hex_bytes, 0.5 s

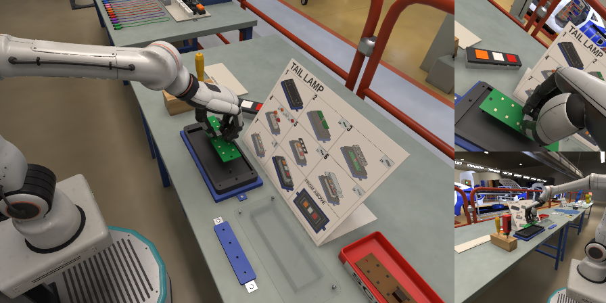R -27 572 644, 2 100 2, 91 -3 42, 11, tips 21 50 177, 30 83 178, 6 83 177, -17 78 172, -39 80 155. Base. Camera 1533, 0 72 70, 100 0 0

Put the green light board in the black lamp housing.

7D97D696B800800800FFF800800800800800800800800800800800800800800800800800800
